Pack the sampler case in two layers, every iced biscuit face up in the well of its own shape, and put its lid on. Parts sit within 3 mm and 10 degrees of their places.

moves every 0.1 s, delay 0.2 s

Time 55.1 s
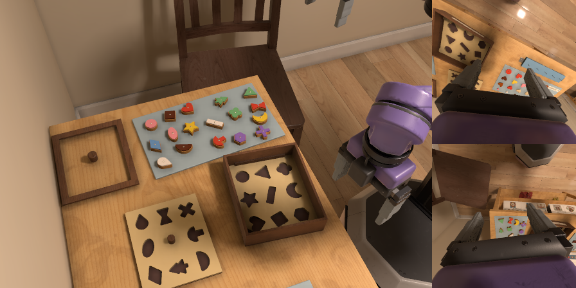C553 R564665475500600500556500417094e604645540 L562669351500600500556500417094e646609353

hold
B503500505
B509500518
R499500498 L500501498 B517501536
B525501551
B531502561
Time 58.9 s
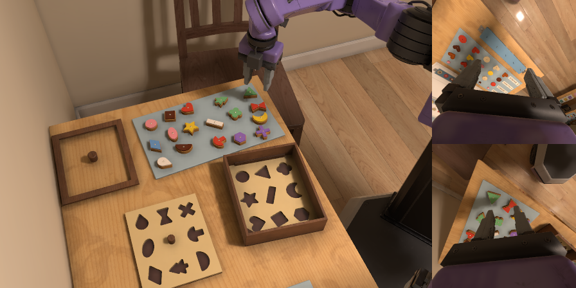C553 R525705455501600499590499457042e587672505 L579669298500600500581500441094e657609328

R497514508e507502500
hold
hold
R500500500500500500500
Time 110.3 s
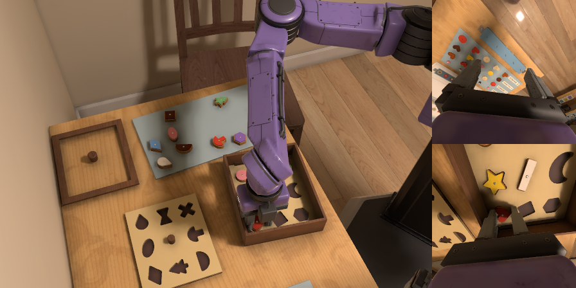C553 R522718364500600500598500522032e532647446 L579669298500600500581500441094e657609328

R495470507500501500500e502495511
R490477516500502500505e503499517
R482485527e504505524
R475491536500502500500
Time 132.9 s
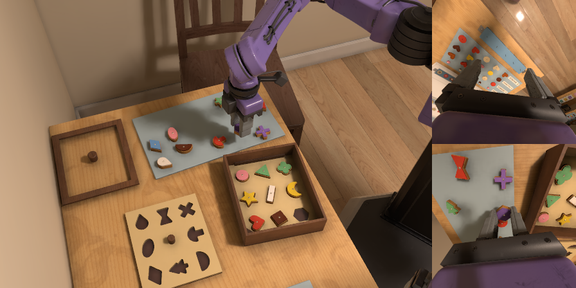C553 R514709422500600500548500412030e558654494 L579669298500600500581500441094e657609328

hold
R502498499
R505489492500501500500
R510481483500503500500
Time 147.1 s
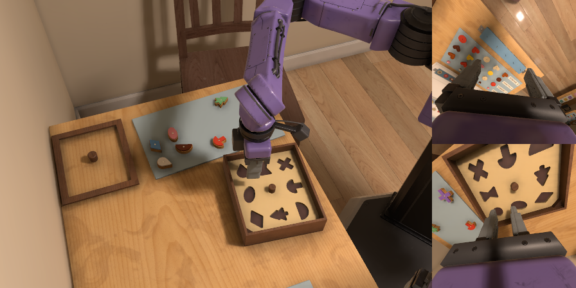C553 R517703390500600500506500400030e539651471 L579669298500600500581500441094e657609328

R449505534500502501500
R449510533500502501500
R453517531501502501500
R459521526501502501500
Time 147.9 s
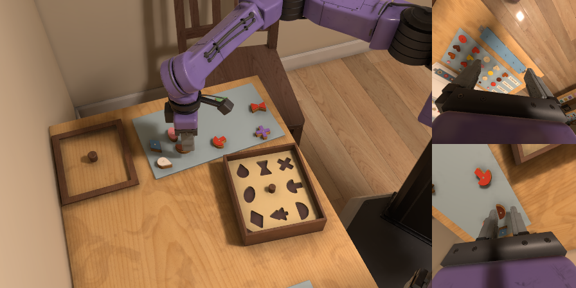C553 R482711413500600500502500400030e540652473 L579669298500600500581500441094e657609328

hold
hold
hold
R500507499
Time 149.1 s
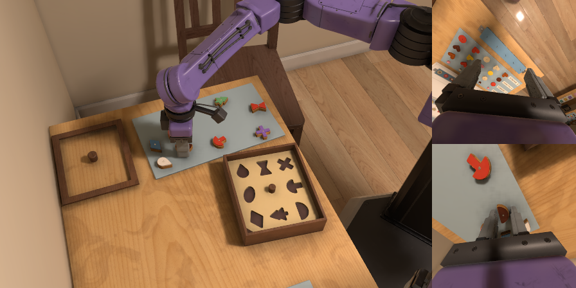C553 R480719414500600500501500400030e540653472 L579669298500600500581500441094e657609328

hold
hold
R500499500
R500493500
R500485500
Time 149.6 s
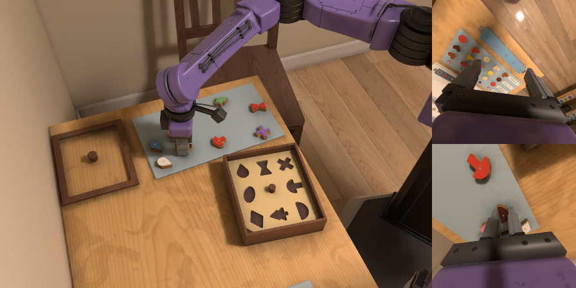C553 R480719414500600500501500400020e540653472 L579669298500600500581500441094e657609328

R501474500
R501469500
R500477500
R500489500
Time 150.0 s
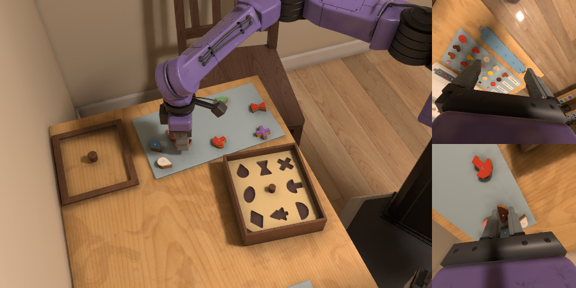C553 R480713414499600500501500400021e540652473 L579669298500600500581500441094e657609328

hold
hold
R500500500
R501498499500499500500
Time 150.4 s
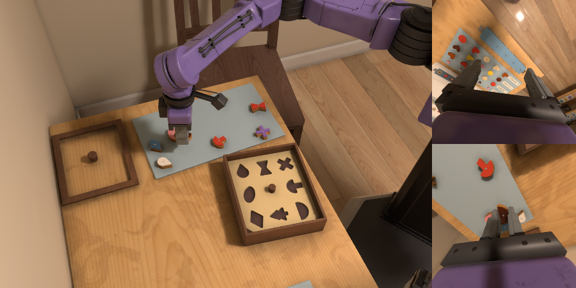C553 R480708414500600500501500400020e540652473 L579669298500600500581500441094e657609328

R507490495500492500500
R515481489500483500500
R527480482500474500500
R536485476500469499500
R544492471500467499500
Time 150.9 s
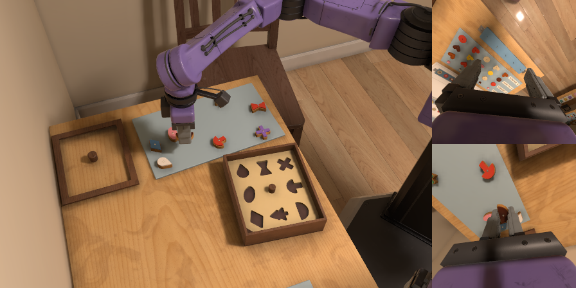C553 R482705413499600500511500401021e541651473 L579669298500600500581500441094e657609328

R547497468500466499500
R549500466500466499500
R550500466500465499500
R550500466500465500500
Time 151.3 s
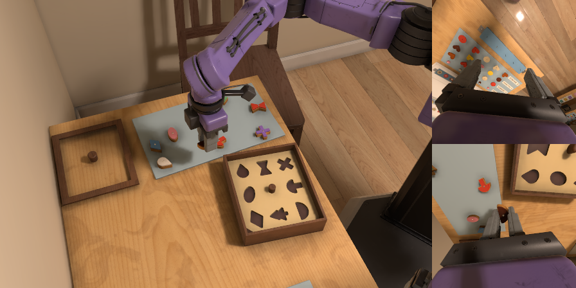C553 R497701403499600500550500413021e541651474 L579669298500600500581500441094e657609328

R550500466500466500500
R550501466500466499500
R550501467500466499500
R550502467500466499500
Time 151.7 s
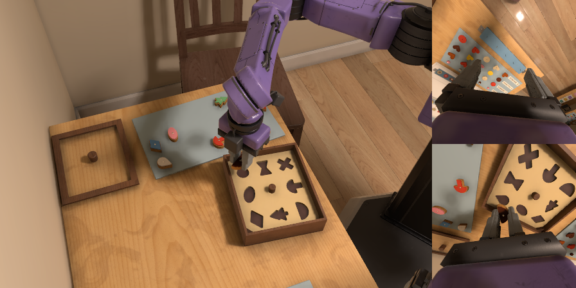C553 R515701390499600500583501444020e539650471 L579669298500600500581500441094e657609328

R549504467500466500500e488500472
R545507469500467499500
R539510473499470499500
R528509481499476499500
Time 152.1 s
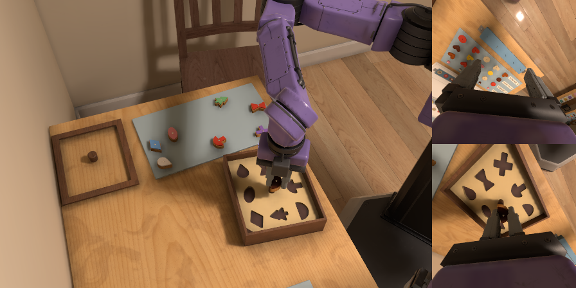C553 R534702378500600500599501485020e535649461 L579669298500600500581500441094e657609328

R519509488499482500500
R509505494
R504502498500496500500
hold
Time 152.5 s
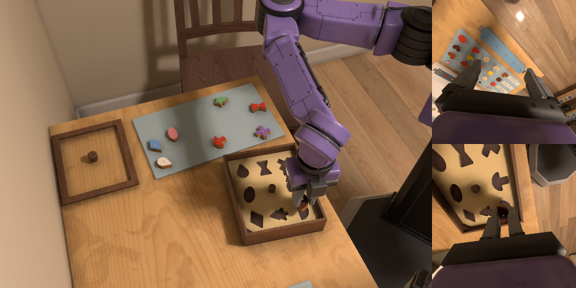C553 R545706370500600500598500518020e533650453 L579669297500600500581500441094e657609328

R500500500
hold
R500501500
R500507501
R500514501
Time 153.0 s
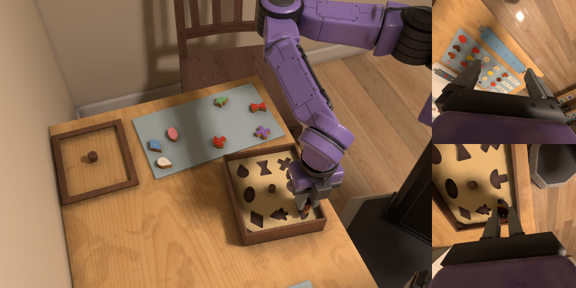C553 R546706369500600500598500521020e533650452 L579669298500600500581500441094e657609328

R499516501
R500514500
R500510500
R500507500
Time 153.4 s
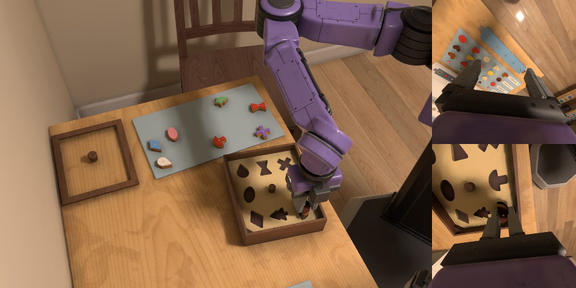C553 R546710369500600500598500521020e533651452 L579669298500600500581500441094e657609328

R500504500
R500503500500500500510
hold
hold
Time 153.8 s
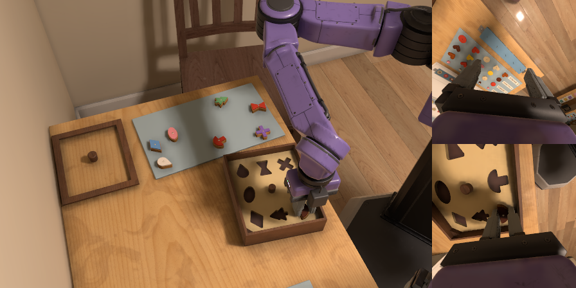C553 R546713369500600500598500521020e533651452 L579669298500600500581500441094e657609328

hold
hold
R500499500500500500492
hold
hold
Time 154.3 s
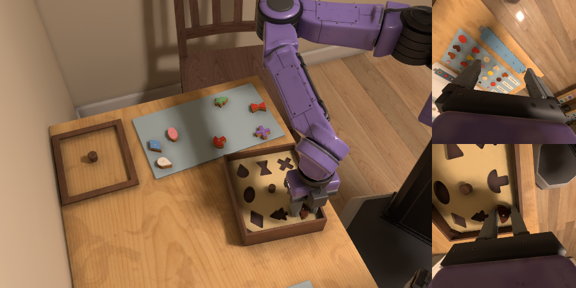C553 R546714369500600500598500521030e533652452 L579669298500600500581500441094e657609328

hold
hold
R501489500
R499479501
R493474504
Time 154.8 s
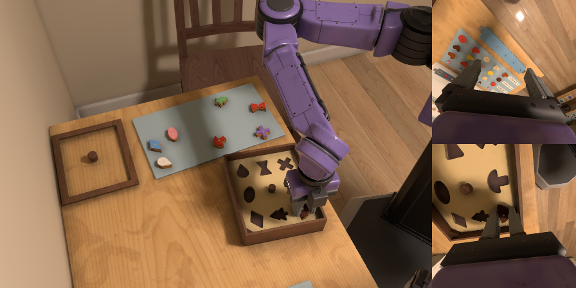C553 R546714369500600500598500521022e533652452 L579669298500600500581500441094e657609328

R484479509500500500512
R471486517
R460492523500499500500
R452496527
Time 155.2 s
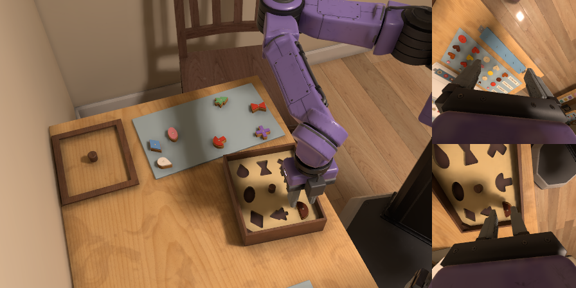C553 R542705371500600500598500521035e533649454 L579669297500600500581500441094e657609328

R448498529
R446499530
R446500531500499500500
R446500531
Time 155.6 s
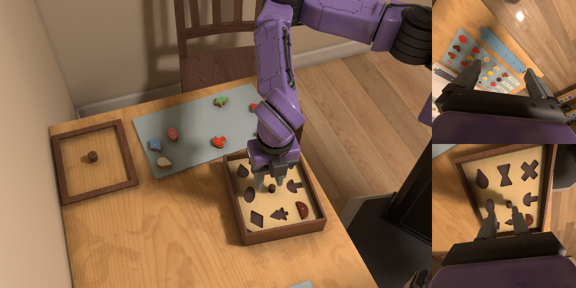C553 R524704382500600500597500522034e536650464 L579669298500600500581500441094e657609328

R446500531
R446500530500499501500
R446500531
R445500531
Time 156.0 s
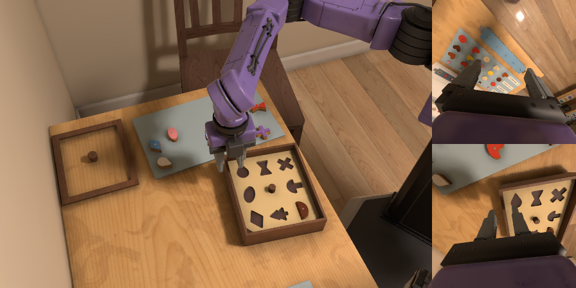C553 R504704393501600499597499523034e539650469 L579669298500600500581500441094e657609328

R445501531501499501500
R445505530e494502489
R447510529e492503485
R451517527e492504482
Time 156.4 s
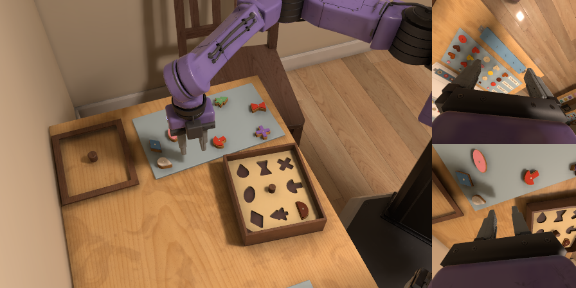C553 R484704405501600500597499525034e538650469 L579669298500600500581500441094e657609328

R457520523500499501500e492504481
R468521517
R479519511
R489513505
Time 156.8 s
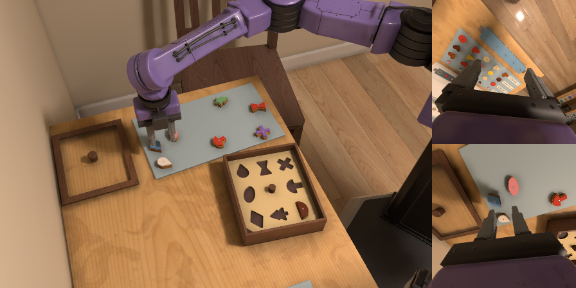C553 R466710415501600500597499525034e535651462 L579669298500600500581500441094e657609328

hold
hold
hold
hold
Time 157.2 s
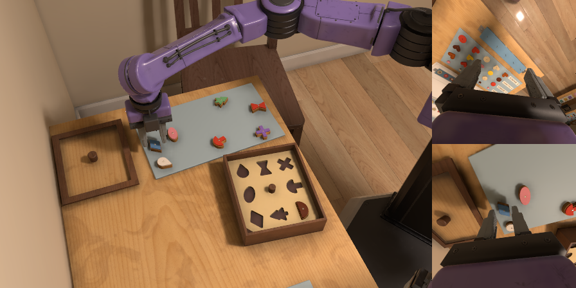C553 R462714417501600500597499526034e534653458 L579669298500600500581500441094e657609328

hold
R500506500500501500500
R501512500500502500500
R501514500
R500510500
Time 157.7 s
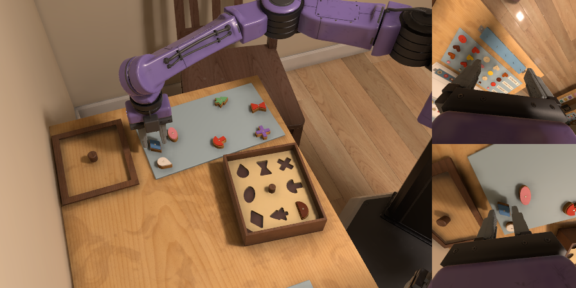C553 R462716417500600500597500525034e534653458 L579669298500600500581500441094e657610328

R500506500500501500500
hold
hold
R500499500500500501485
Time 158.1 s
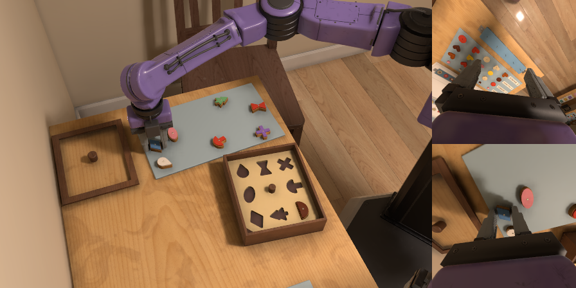C553 R462719417501600500597499523034e534654458 L579669298500600500581500441094e657610328

hold
hold
hold
R501499500
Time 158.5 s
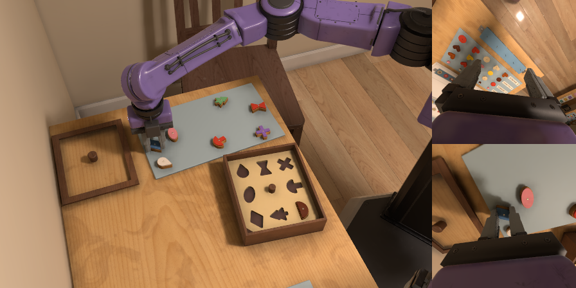C553 R462719417500600500597500523025e534653458 L579669298500600500581500441094e657610328

R501493500
R500485500
R500474500
R500469500
R501477500
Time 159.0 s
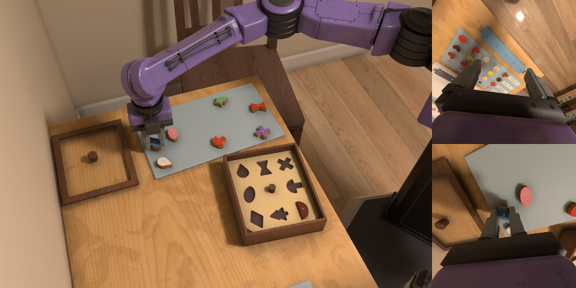C553 R462716417500600500597500523025e534653459 L579669298500600500581500441094e657610328

hold
R500498500
hold
hold
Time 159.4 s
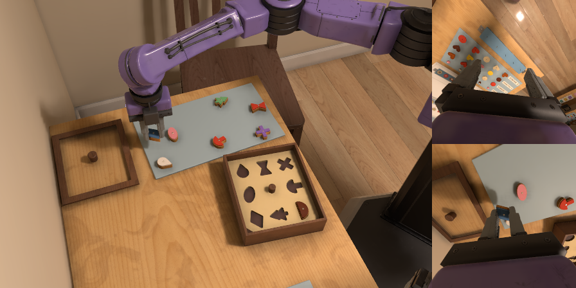C553 R462709417500600500597500523025e535651459 L579669298500600500581500441094e657610328

R507489494500501500500
R514480488500503500500
R524479478500505500500
R532485471500506499500
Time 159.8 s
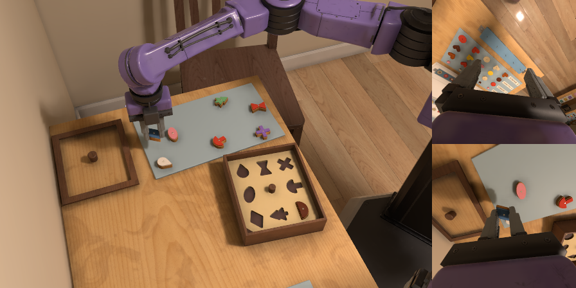C553 R463707415500600500597500522025e535651460 L579669298500600500581500441094e657610328

R539493466500506499500
R542497463500506499500
R544500461500506499500
R544500460500506499500e498501497
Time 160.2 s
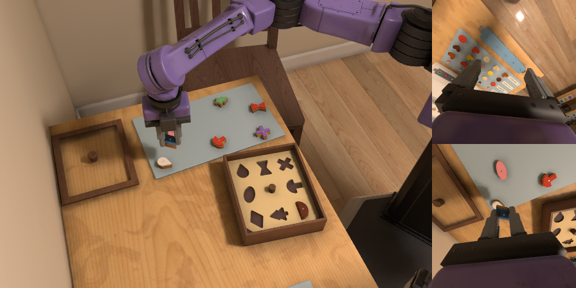C553 R475701405499600500599501515025e536650463 L579669298500600500581500441094e657610328

R545501460500506499500e496502493
R545501460500506499500
R544500460500506499500
R544500461499506499500
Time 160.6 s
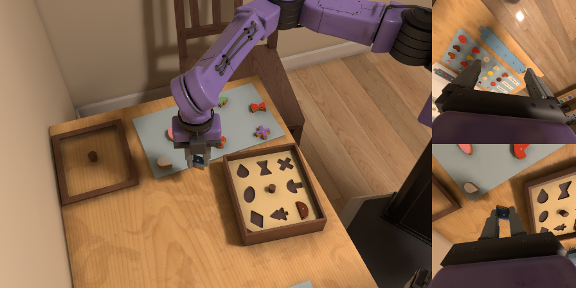C553 R491701390499600500600501507025e536650462 L579669298500600500581500441094e657609328

R544502461499506499500
R544504462500506500500
R540507464500506500500
R535509468500505500500e495502477
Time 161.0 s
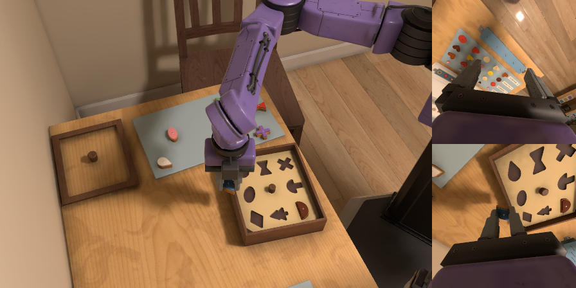C553 R508702376500600500600500499025e534649457 L579669298500600500581500441094e657609328

R525510477499504499500
R517509486499503499500
R508506493
R503502498500501500500
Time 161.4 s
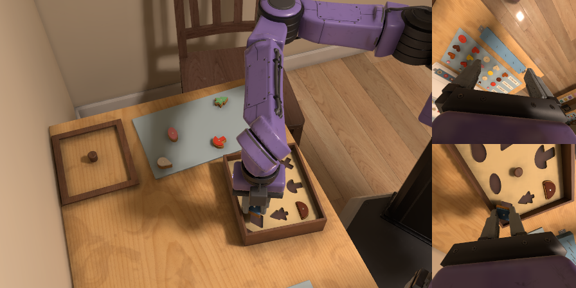C553 R520705365500600500600500493025e532649448 L579669297500600500581500441094e657609328

hold
hold
hold
R500507500
R500514500
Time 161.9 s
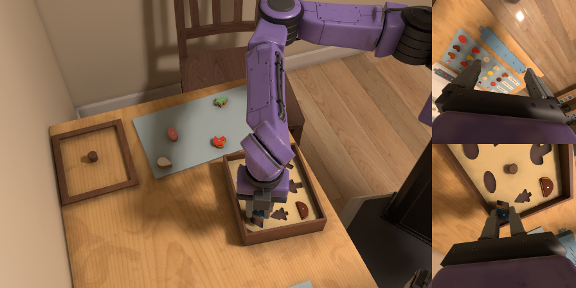C553 R521706364500600500600500491025e532649447 L579669298500600500581500441094e657609328

R501517500
R500514500
R501510500
R500507501
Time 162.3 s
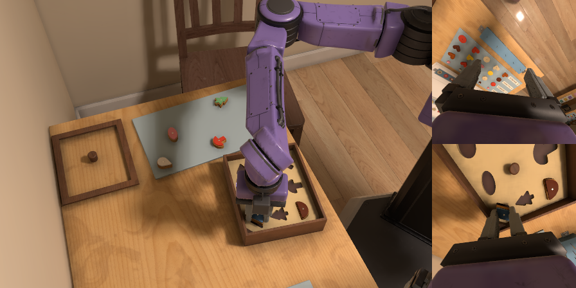C553 R521711364500600500600500492025e532650447 L579669298500600500581500441094e657609328

R500504500
R500503500500500500510
hold
hold
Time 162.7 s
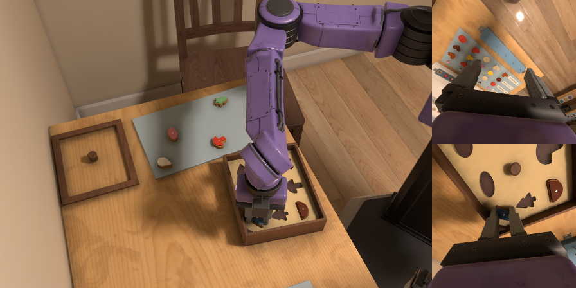C553 R521713364500600500600500492025e532651447 L579669298500600500581500441094e657609328

hold
R500500500500500500503
hold
hold
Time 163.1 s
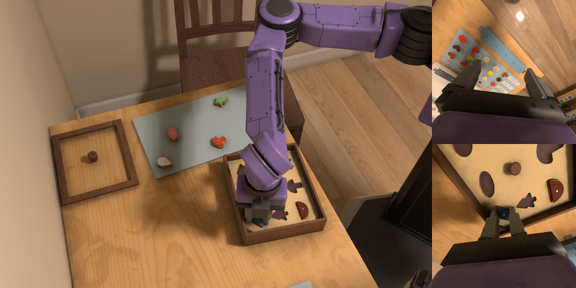C553 R521714364500600500600500492031e532651447 L579669298500600500581500441094e657609328

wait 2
R501488501
R500478501500501500500
R498474502500506500500
R494479505500514500500
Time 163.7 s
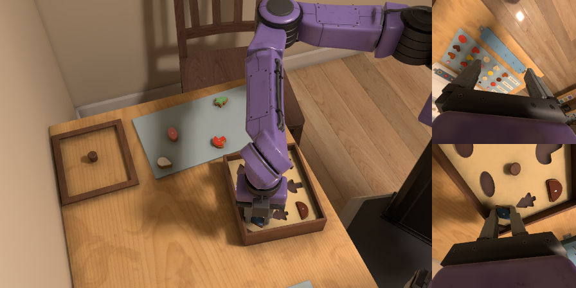C553 R521712364500600500600500491028e532650447 L579669298500600500581500441094e657609328

R485485511500521500500
R475491518500525500500
R464496527500526500500e503503517
R457499534500527500508e504505520
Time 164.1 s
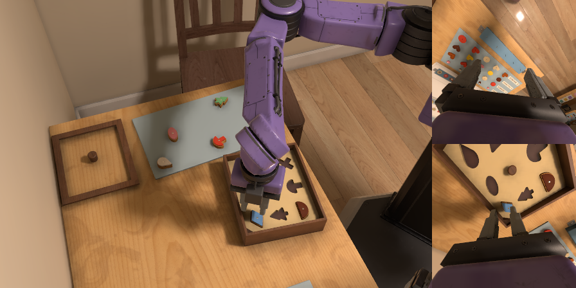C553 R518704366500600500596500473028e532648449 L579669297500600500581500441094e657609328

R453500537500527500500
R451499537500527500500
R451499537501527500500
R451501538501527501500
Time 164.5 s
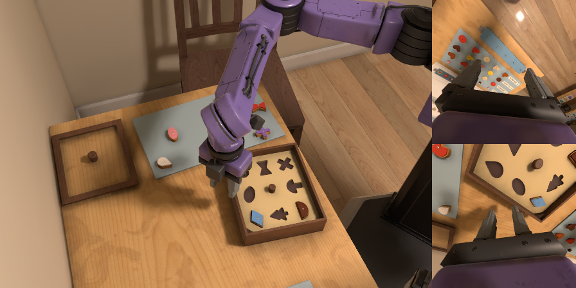C553 R501704379500600499581499441036e534649456 L579669298500600500581500441094e657609328

R452505538501527501500
R452510537500526501500
R456517534500526500500
R461521530500524501500
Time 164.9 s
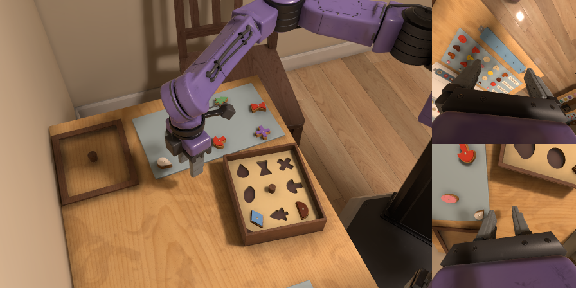C553 R483705393500600500556500417036e534649459 L579669298500600500581500441094e657609328

R471522522500519501500e497507494
R481519514500514501500
R491513506
R497505502500503501500
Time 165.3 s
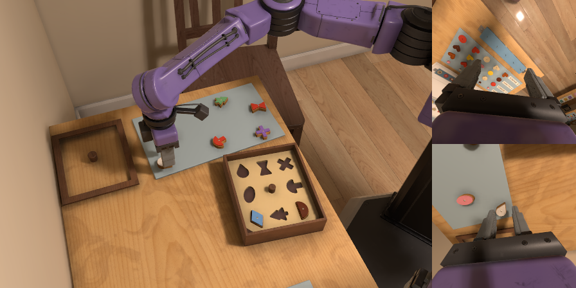C553 R470712403501600500530500405036e534650457 L579669298500600500581500441094e657609328

hold
hold
hold
R500507499
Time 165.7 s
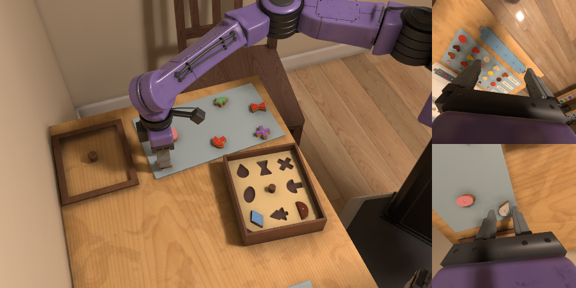C553 R468714404500600500525500403036e534651456 L579669298500600500581500441094e657609328

R500513499
R500514500
R500510500
hold
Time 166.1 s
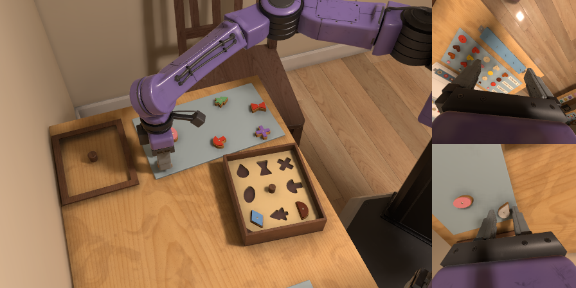C553 R468717404500600500525500403036e534651456 L579669298500600500581500441094e657609328

R501502500
hold
R500500500500501500486
hold
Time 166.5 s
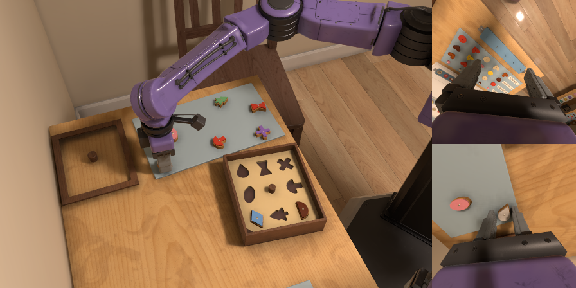C553 R468719404500600500525500403036e534652456 L579669298500600500581500441094e657609328

hold
hold
R500498500500500500495
R500492500
R500485500
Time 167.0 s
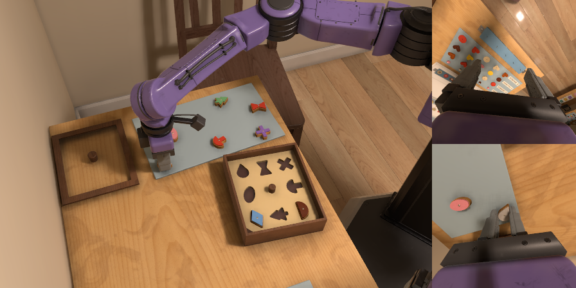C553 R468719404500600500525500403026e533652456 L579669298500600500581500441094e657609328

R501475500
R501470500
R501477500
R500489500
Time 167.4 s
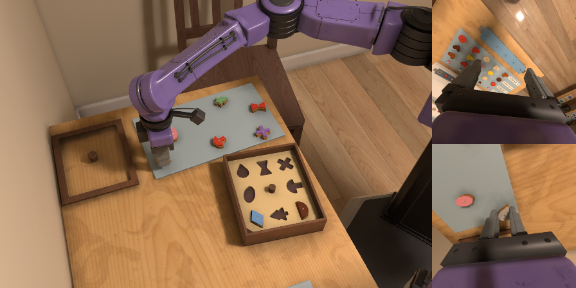C553 R468713404500600500525500403026e534651456 L579669298500600500581500441094e657609328

hold
hold
hold
R505489499500492500500
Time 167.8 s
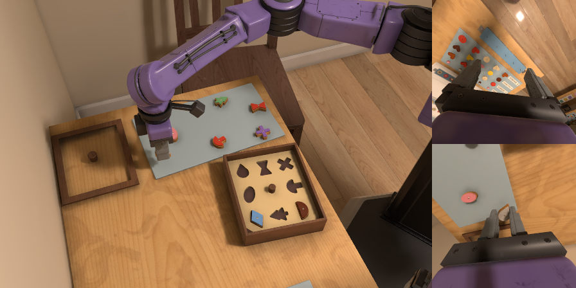C553 R468709404500600500525500403026e534649456 L579669298500600500581500441094e657609328

R509480498500483500500
R515479497500475500500
R520485496500471500500
R524493495500469500500
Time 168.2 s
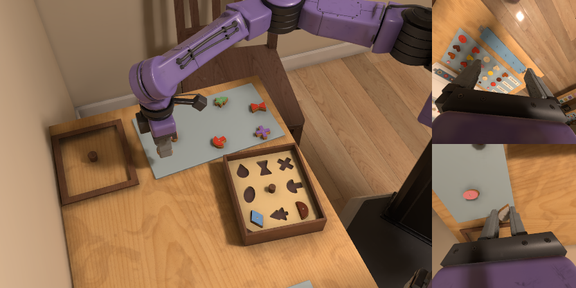C553 R470704404500600500537500407026e534649458 L579669298500600500581500441094e657609328

R526497494500468500500
R526500494501468499500
R527500494501468499500
R527500494500469499500
